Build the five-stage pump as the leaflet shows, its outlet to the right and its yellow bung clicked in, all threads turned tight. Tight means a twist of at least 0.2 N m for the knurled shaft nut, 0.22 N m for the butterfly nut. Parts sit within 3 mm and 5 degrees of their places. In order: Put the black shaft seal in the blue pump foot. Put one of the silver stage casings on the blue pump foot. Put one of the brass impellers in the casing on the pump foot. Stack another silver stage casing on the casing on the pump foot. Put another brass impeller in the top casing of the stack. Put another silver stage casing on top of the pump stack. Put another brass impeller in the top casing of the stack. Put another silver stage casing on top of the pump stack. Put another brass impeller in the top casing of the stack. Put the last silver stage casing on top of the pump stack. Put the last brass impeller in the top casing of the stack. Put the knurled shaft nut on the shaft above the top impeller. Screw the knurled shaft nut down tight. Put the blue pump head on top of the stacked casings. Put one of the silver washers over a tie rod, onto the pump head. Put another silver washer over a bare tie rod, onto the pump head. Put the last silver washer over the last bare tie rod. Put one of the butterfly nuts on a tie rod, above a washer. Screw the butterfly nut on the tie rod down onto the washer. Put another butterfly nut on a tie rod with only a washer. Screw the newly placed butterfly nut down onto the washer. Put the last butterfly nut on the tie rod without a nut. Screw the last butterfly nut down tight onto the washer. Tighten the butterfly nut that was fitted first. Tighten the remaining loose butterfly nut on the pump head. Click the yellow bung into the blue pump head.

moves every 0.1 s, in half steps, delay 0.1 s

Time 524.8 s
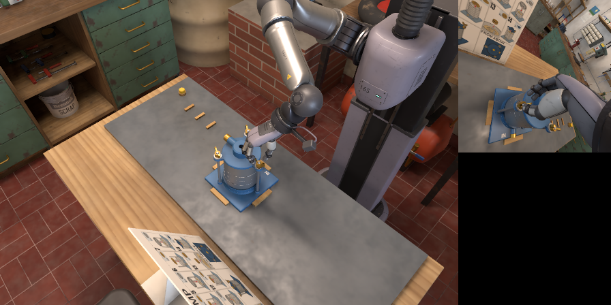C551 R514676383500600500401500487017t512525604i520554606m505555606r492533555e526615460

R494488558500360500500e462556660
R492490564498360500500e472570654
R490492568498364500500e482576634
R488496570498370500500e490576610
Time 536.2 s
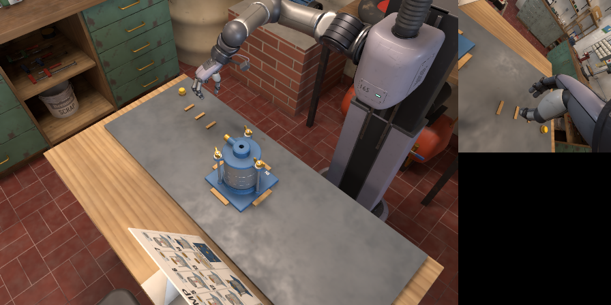C551 R477687460500600499409500460034t513516605i520563605m505563606r492534555e537662531

R426560614502456502500
R426558614502456502500
R426558614502456502500
R426556614500456502500
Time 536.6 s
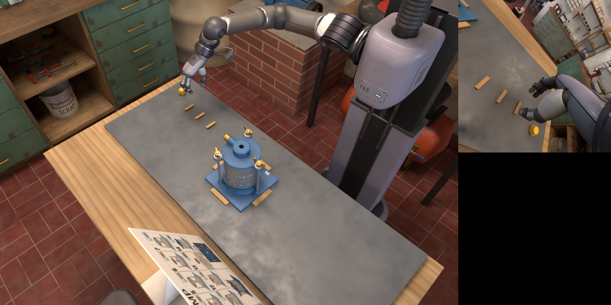C551 R466696475500600500419500441034t513516605i520563605m505563606r492534555e542668533

R428556610500458500500
R438548596500462502500
R450536576502470502500
R468520550
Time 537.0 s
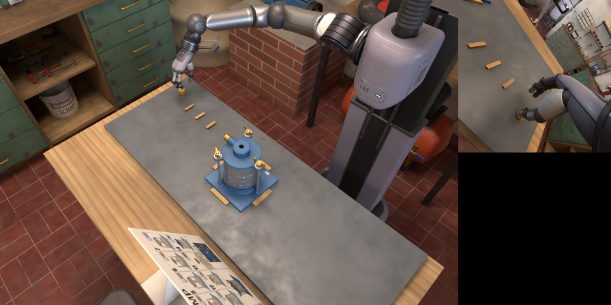C551 R455705492501600499434500425034t513516605i520563605m505563606r492534555e540666532

R484508526502490502500
hold
hold
hold
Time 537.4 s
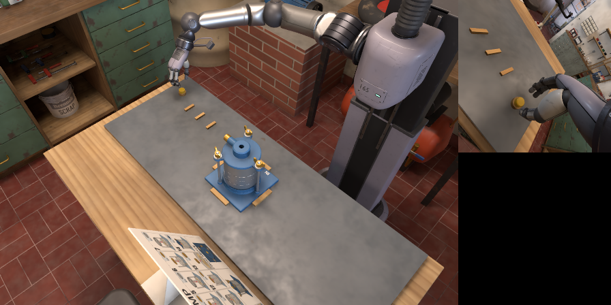C551 R452707497500600500439500421034t513516605i520563605m505563606r492534555e537663531

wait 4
R500520494
R496540490
R496552490
R496548492
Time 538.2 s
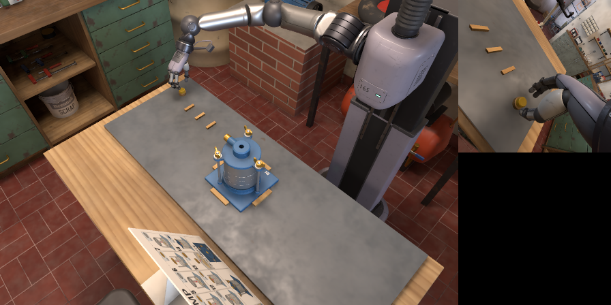C551 R452710496500600500439500421034t513516605i520563605m505563606r492534555e537663530

R500532496
hold
hold
R502500498
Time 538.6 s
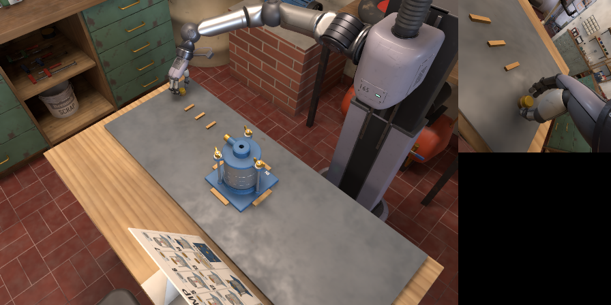C551 R451715496500600500439500421034t513516605i520563605m505563606r492534555e536662529

hold
hold
Rt500505500i500496500m500495500
Rt500506500i500495500m500494500
Rt500506500i500495500m500494500
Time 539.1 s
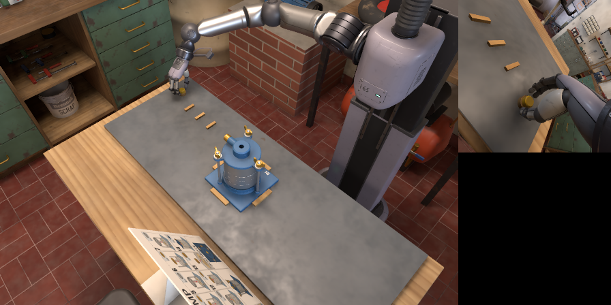C551 R451716496500600500439500421027t513519605i520560605m505559606r492534555e535662529

Rt500505500i500495500m500494500
Rt500504500i500495500m500494500
Rt500504500i500495500m500494500
Rt500499500i500495500m500499499
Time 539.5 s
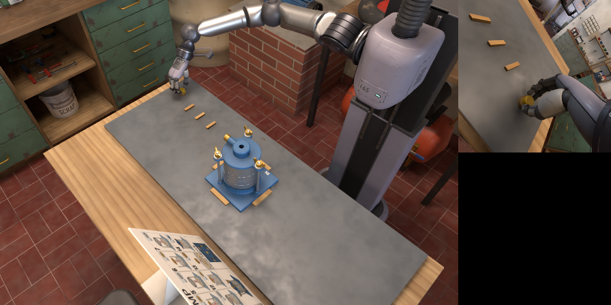C551 R451716496500600500439500421018t513523605i520554605m505554606r492534555e535662529

Ri500494500
Rt500506498i500498499m500496498
Rt501514496i499497498m500493498r500500498
hold
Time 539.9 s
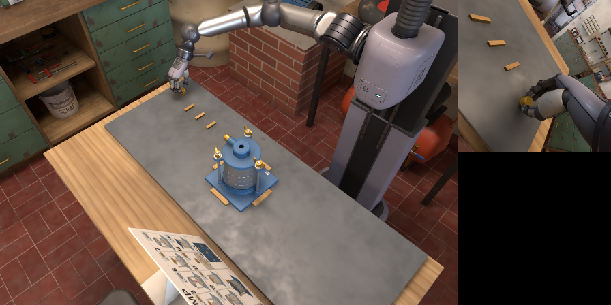C551 R451716496500600500439500421016t513523605i520552606m505552605r492534555e535662529

Rt501513497i499496499r500500498
Rt501513497i499495499m500493498r500500498
Ri499494498m500492497r500500498
Rr500500498
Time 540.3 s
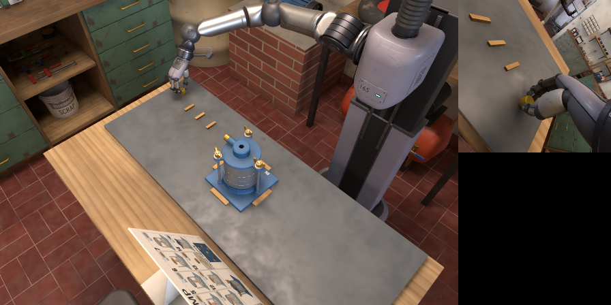C551 R451715496500600500439500421015t513525605i520552605m505552606r492534552e535662529

Rt500513496r500500498
hold
R502496498t500514496r500500498
R502484498
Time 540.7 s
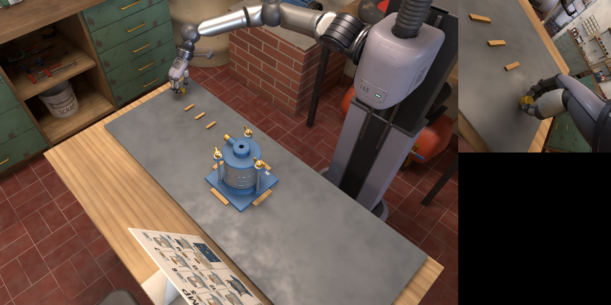C551 R451715496500600500439500421015t513524605i520552605m505552606r492534550e535662529

R504468496r500501498
R512454482
R522448464
R536442436m500491496r500501499
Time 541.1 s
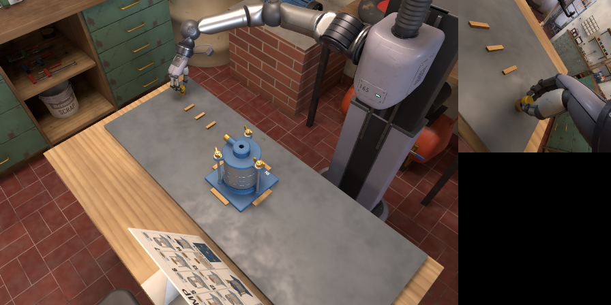C551 R452711494500600500439500421015t513524605i520552605m505552606r492535548e536662530

R548440412
R556438396t501515495i499494498
R560438386t501517494i499493498m499490495
R562440384t501518494
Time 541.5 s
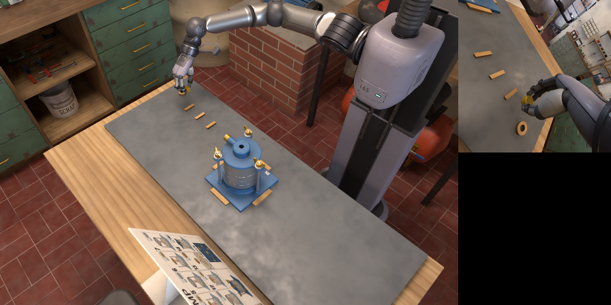C551 R459702481500600500439500421015t513524605i520552605m506552605r492536547e538664531

R564442382
R566444382
R566446382
R564446382
